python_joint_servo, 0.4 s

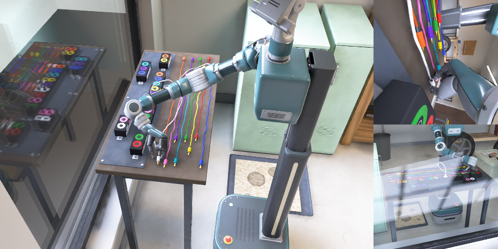R joints 54 6 -63 54 102 -100 -160, 471 120 17, -11 68 -72, -99 -14 2, 8, tips 15 30 124, 15 63 126, 6 43 74, -10 40 66, -21 40 59. Torso joints 740. Base. Camera 196 1061 1120, 12 -72 -69, -99 -16 0
arm.servo_j([0.947, 0.104, -1.093, 0.936, 1.786, -1.739, -2.796])
arm.gripper.move(0.008)
arm.move_thumb(0.015, 0.030, 0.124)
arm.move_index(0.015, 0.063, 0.126)
arm.move_middle(0.006, 0.043, 0.074)
arm.move_ring(-0.010, 0.040, 0.066)
arm.move_little(-0.021, 0.040, 0.059)
torso.move(0.740)
base.move(0.000, 0.000, 0.000)

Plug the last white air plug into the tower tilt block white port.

arm.servo_j([0.943, 0.091, -1.097, 0.901, 1.776, -1.734, -2.821])
arm.move_ring(-0.010, 0.040, 0.065)
arm.move_little(-0.021, 0.040, 0.060)
